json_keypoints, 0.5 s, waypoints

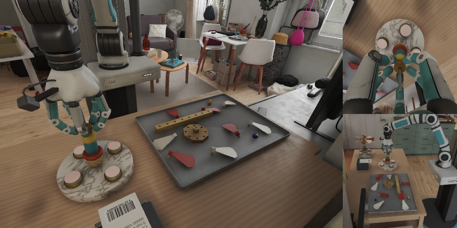R 562 -234 158, 0 0 -100, -97 24 0, 32, tips 0 -24 145, 22 -7 144, 14 19 145, -14 19 145, -22 -8 145. Base. Camera 959 -259 431, -68 47 -56, 55 83 3
{"arm": {"points": [562.4, -234.0, 278.3, 587.0, -239.9, 158.2, 536.9, -227.5, 158.4], "thumb": [0.0, -23.9, 144.7], "index": [21.8, -7.1, 144.4], "middle": [13.6, 19.3, 144.5], "ring": [-14.1, 19.2, 144.8], "little": [-22.4, -7.6, 144.9]}, "base": [0.0, 0.0, 0.000]}

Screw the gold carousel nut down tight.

{"arm": {"points": [563.1, -234.1, 278.1, 588.4, -219.2, 157.9, 536.3, -249.4, 158.3], "thumb": [0.0, -27.3, 146.5], "index": [25.8, -7.8, 146.2], "middle": [17.0, 22.8, 146.3], "ring": [-16.1, 22.2, 146.8], "little": [-26.4, -8.6, 146.9]}, "base": [-0.4, -0.2, 0.000]}
